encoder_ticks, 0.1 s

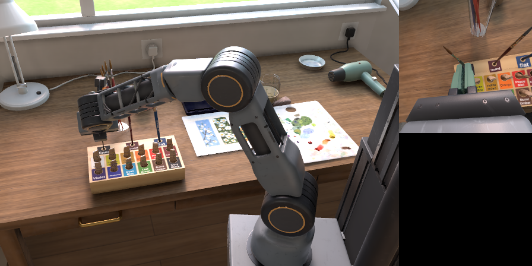R joints 16 23 99 -54 47 93, 535 -252 138, 18 -66 -73, -96 -27 1, 3. Torso joints 331. Base. Camera 256 614 794, 1 -79 -61, -100 -3 3
2232,2304,3176,1435,2578,3102,3,331,0,0,2048

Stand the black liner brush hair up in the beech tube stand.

2232,2314,3183,1423,2569,3120,0,331,0,0,2048
